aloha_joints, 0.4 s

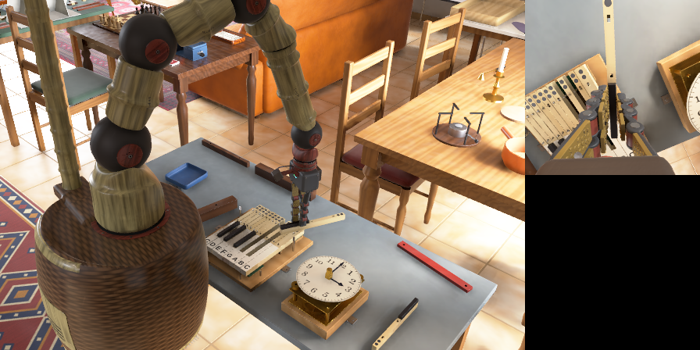R joints 10 21 41 97 -1 20 9, 510 -87 138, 0 -1 -100, -30 -95 1, 10. Torso joints 342. Base. Camera -385 -969 1095, 54 64 -54, 77 -64 2
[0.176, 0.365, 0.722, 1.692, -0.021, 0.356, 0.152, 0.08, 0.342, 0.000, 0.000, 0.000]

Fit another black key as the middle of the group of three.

[0.058, 0.279, 0.805, 1.840, -0.022, 0.213, -0.124, 0.00, 0.342, 0.000, 0.000, 0.000]
